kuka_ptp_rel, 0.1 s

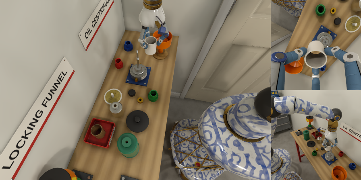R joints 28 20 -16 86 6 75 -30, 414 -305 251, 0 0 -100, 96 -27 0, 44, tips 0 -31 146, 26 15 146, -25 15 146. Torso joints 525. Base. Camera 474 164 665, 3 -51 -86, -100 4 -6

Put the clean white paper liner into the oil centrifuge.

PTP_REL {A1 0.08, A2 2.41, A3 0.25, A4 -4.64, A5 0.48, A6 2.24, A7 0.61}
GRIP(29.2)
